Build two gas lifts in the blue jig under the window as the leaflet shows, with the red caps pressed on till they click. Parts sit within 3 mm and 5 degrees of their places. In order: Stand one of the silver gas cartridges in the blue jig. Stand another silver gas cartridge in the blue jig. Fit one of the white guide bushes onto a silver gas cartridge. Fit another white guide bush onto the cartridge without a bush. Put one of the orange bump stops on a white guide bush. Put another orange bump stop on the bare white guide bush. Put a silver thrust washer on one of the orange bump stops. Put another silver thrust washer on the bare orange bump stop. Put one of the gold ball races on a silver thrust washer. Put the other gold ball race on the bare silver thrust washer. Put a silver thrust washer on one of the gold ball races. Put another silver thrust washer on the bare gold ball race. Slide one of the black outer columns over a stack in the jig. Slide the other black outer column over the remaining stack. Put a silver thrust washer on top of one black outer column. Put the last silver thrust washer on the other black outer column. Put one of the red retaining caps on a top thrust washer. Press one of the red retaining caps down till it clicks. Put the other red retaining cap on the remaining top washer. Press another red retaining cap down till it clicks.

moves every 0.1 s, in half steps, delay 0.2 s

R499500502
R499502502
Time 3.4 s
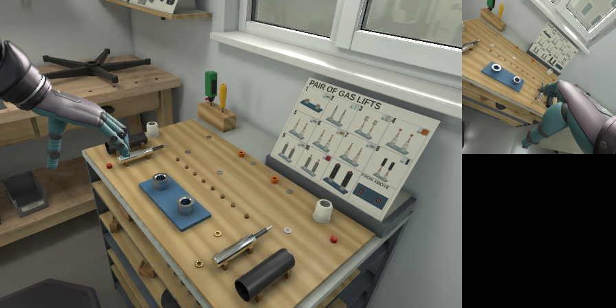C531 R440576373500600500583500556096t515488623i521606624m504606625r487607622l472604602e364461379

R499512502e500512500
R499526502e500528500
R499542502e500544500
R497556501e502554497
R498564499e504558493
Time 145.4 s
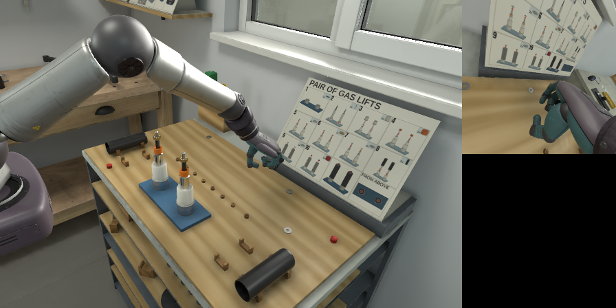C531 R534632448499600500600501501015t517526607i517568608m506543574r490540566l479539559e458531386

R595562511501514498500
R566552508
R540542504500506496500
R518526502
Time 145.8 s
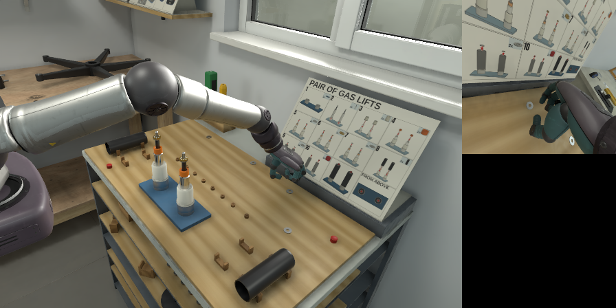C531 R553644450498600500600502492015t517526607i517568608m506543574r490540566l479539559e467555394

hold
hold
R500500500500500500500
hold
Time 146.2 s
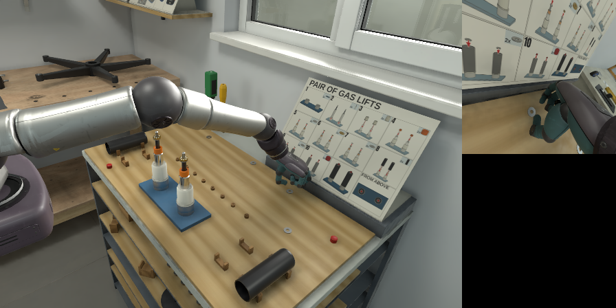C531 R556647450500600500600500491015t517526607i517568608m506543574r490540566l479539559e467559396

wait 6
R497496501
hold
hold
hold
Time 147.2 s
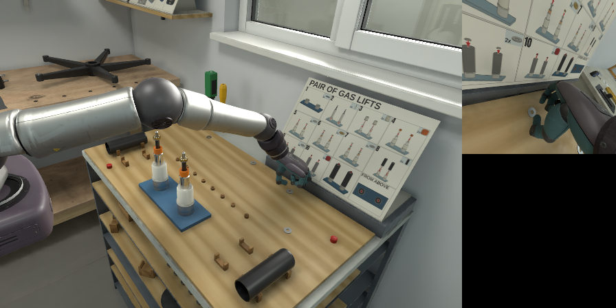C531 R556647451499600500600501491015t517526607i517568608m506543574r490540566l479539559e467559396

R496500500
R496516500
R496532500
R496540500
R497538501
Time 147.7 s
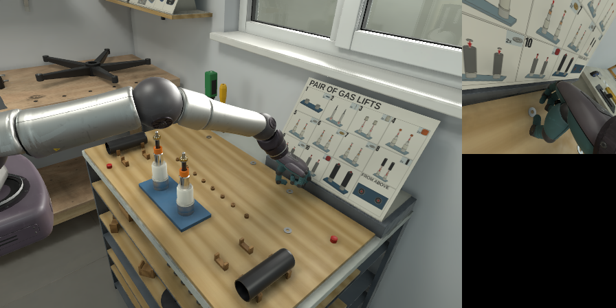C531 R556648451499600500600501491015t517526607i517568608m506543574r490540566l479539559e467559396

R498524499
hold
hold
Rt501505500i501495500
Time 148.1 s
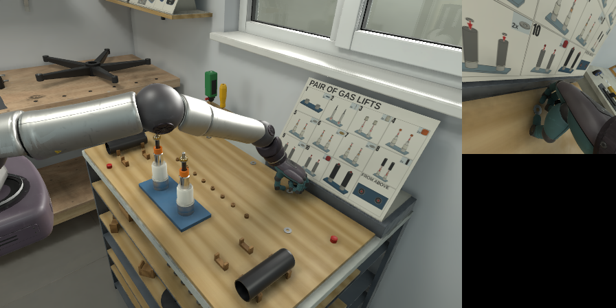C531 R556654451499600500600501491015t517526607i517568608m506543574r490540566l479539559e468563397

hold
Ri501495500
R496500500t500502500i500495500
Ri500495500
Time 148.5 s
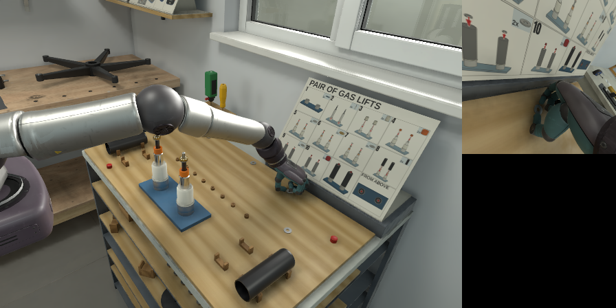C531 R556654451500600500600500491009t518530607i518564608m506543574r490540566l479539559e468563397

Rt500500499i500499500
Ri500498498
Rt501503498i501496498m500500497r500500497l500500498
Rt500503498
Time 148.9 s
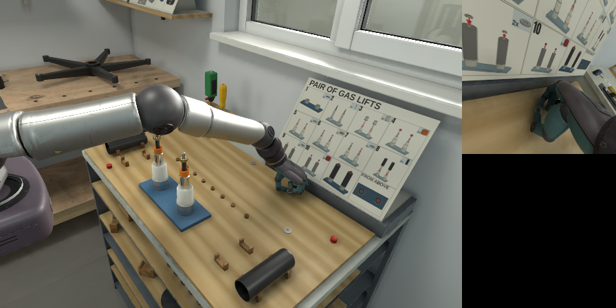C531 R556654451500600500600500491007t517530607i518561608m506543574r490540566l479539559e468563397

Rt500504498i501495498m500500497r500500497l501500497
Rt500504498i501494498m500500497r500500497
Rm500500497r500500497l501500498
Rm500500497r500500497l500500498
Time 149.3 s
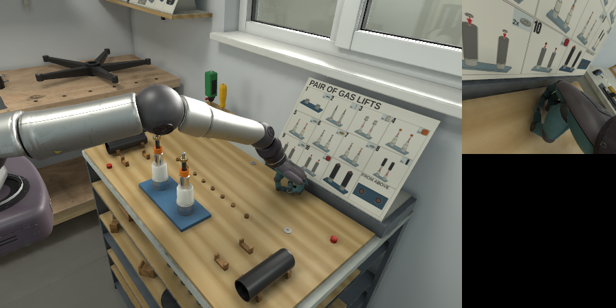C531 R555654451499600500600501491007t518531606i518562608m506543571r490540563l479539557e468563397

hold
Rm500500497r500501497l500500498
R498498499
R497490501
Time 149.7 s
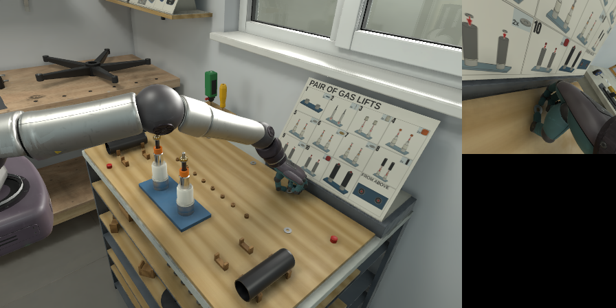C531 R555654451499600500600501491007t518531607i518562608m506543567r490540559l479539554e468563397

R494478498m500501498r499501498l500501499
R479458492
R459442483
R432426473m500501499r500501499l500501499
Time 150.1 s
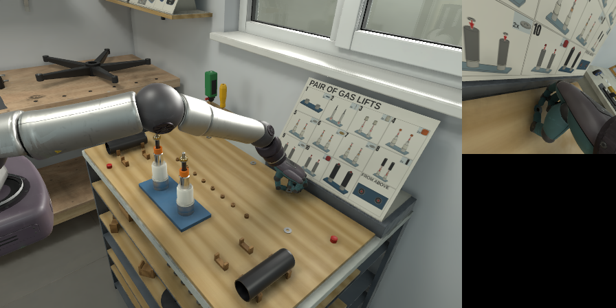C531 R555653451499600500600501491007t518531607i518561608m506544564r490541557l479540552e468562397

R409416468
R392408465
R384406462e439364459
R379406463e429370459
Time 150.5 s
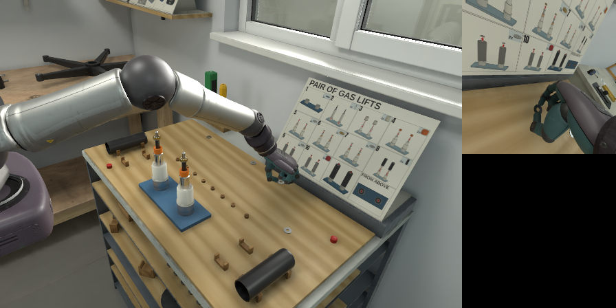C531 R545642448500600500600500491008t518531607i518561608m506545563r490542556l478541551e465548392

R379408463e422378462
R378408465
R378408465
R376408464501498503500
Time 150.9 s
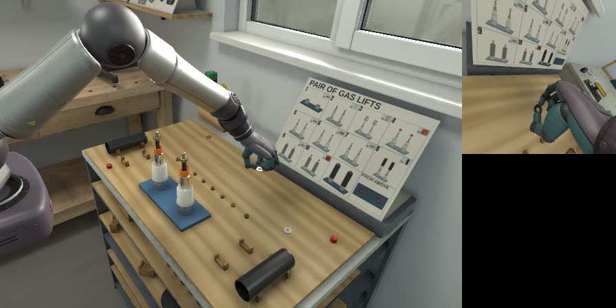C531 R526627442500600500600500492008t518531607i518561608m506545563r490542556l478541551e454526385

R376408464
R376412460
R376416457
R376424450
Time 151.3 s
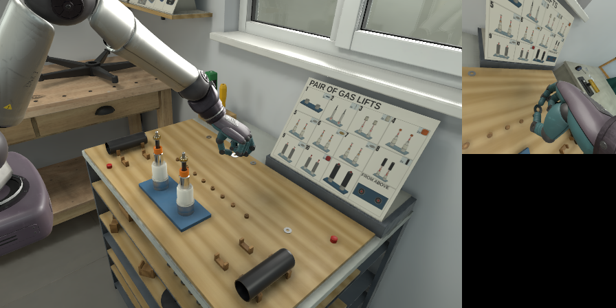C531 R507612437500600501600500492008t518531607i518561608m506545563r490542556l478541551e439510379

R377432443
R387452435
R404474434
R430500446
